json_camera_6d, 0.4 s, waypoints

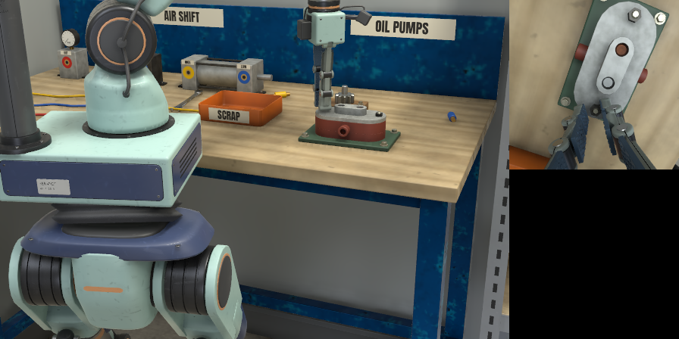R 142 -148 1491, 2 93 37, 22 35 -91, 19. Camera 487, -2 -93 -36
{"arm": {"position": [0.142, -0.148, 1.491], "rotation": [0.976, -0.100, 0.192, 0.215, 0.355, -0.910], "gripper": 0.019}}

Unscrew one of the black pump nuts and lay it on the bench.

{"arm": {"position": [0.141, -0.147, 1.490], "rotation": [0.995, 0.020, -0.099, -0.099, 0.375, -0.922], "gripper": 0.019}}
